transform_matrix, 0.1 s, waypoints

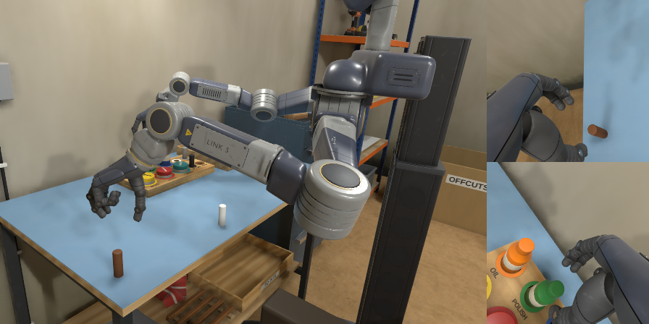R 741 -11 142, 0 0 -100, 98 18 0, 55, tips 15 12 124, 24 82 125, 7 82 125, -10 40 66, -21 39 60. L 456 478 153, 0 1 -100, -98 -19 -1, 56, tips 15 -11 124, 24 -82 125, 7 -82 125, -10 -40 66, -21 -39 60. Base. Camera 17 983 501, 32 -89 -33, -93 -36 7
right matrix: -0.182 0.983 -0.001 0.741 0.983 0.182 0.003 -0.011 0.003 0.000 -1.000 0.142; gripper: 0.055; thumb: 0.015 0.012 0.124; index: 0.024 0.082 0.125; middle: 0.007 0.082 0.125; ring: -0.010 0.040 0.066; little: -0.021 0.039 0.060
left matrix: 0.190 -0.982 0.004 0.456 -0.982 -0.190 0.006 0.478 -0.005 -0.005 -1.000 0.153; gripper: 0.056; thumb: 0.015 -0.011 0.124; index: 0.024 -0.082 0.125; middle: 0.007 -0.082 0.125; ring: -0.010 -0.040 0.066; little: -0.021 -0.039 0.060
base: 0.000 0.000 0.000

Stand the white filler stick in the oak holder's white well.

right matrix: -0.185 0.983 0.000 0.735 0.983 0.185 0.004 -0.008 0.004 0.000 -1.000 0.142; gripper: 0.046; thumb: 0.015 0.016 0.124; index: 0.024 0.078 0.125; middle: 0.007 0.078 0.125; ring: -0.010 0.040 0.065
left matrix: 0.194 -0.981 0.005 0.456 -0.981 -0.194 0.006 0.478 -0.005 -0.006 -1.000 0.153; thumb: 0.015 -0.012 0.124; ring: -0.010 -0.040 0.065
base: 0.000 0.000 0.002
